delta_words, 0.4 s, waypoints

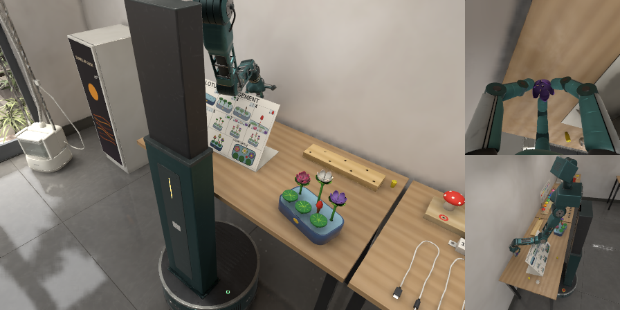R 122 761 1422, -2 100 -4, -69 -4 -73, 32, tips 0 -25 151, 21 12 151, -21 12 151. Base. Camera 845, 1 61 80, 100 -1 0

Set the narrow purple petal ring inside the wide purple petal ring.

R right 72 up 47 near 140 cw 23 tipright 1 close 14t500506497i491495496m509495496
